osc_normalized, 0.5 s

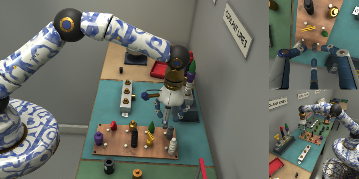R 612 132 105, 0 -1 -100, 16 99 -1, 46, tips 0 -31 147, 27 16 146, -27 15 146. Base. Camera 573 -573 760, -9 79 -61, 99 15 4

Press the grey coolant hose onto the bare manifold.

[0.085, 0.086, -0.111, -0.001, -0.011, -0.017, 0.35, 0.000, 0.000, 0.000, 0.000, 0.000, 0.000, 0.000, 0.000, 0.000, 0.000, 0.000, 0.000]
